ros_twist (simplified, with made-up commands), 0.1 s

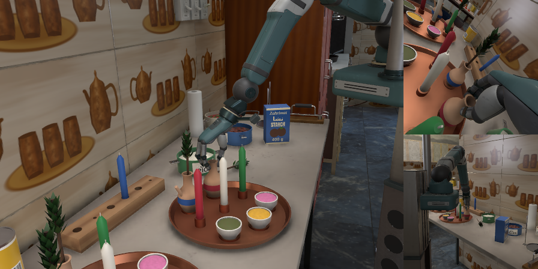R 204 613 110, 0 0 -100, 25 97 0, 16, tips 15 32 125, 24 64 126, 7 62 125. Base. Camera -613 1127 529, 82 -48 -32, -52 -85 -5

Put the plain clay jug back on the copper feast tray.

twist: {linear: {x: -0.001, y: 0.003, z: -0.009}, angular: {x: 0.00, y: 0.00, z: 0.00}}
gripper: {position: 0.002}
thumb: {thumb_x: -0.010, thumb_y: -0.060, thumb_z: 0.020}
index: {index_x: 0.010, index_y: 0.030, index_z: 0.010}
middle: {middle_x: 0.010, middle_y: 0.020, middle_z: 0.010}
cmd_vel: {linear: {x: 0.000, y: 0.000}, angular: {z: 0.00}}
